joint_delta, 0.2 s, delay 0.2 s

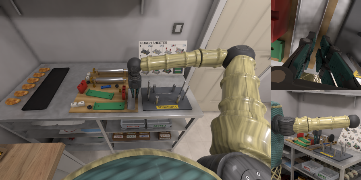R joints 100 53 75 121 -88 -81 86, 621 -193 931, -1 0 -100, -32 -95 0, 13. Torso joints 647. Base. Head -19 45. Camera 127 -27 1497, 66 -23 -71, -32 -95 0

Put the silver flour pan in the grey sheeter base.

R495499492499490510501500 B500500500
